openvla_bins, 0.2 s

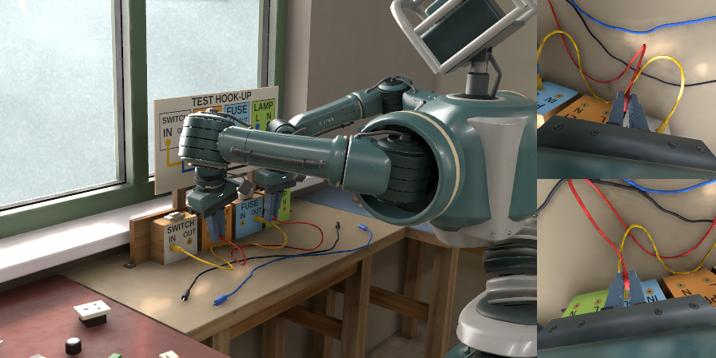R 6 90 1595, -11 94 31, -65 17 -74, 10. L -114 125 1454, 7 90 44, -62 38 -68, 10. Base. Camera 554, 3 -97 -25

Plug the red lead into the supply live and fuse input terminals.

126 130 128 128 128 128 1 127 129 129 128 128 128 1 128 128 128
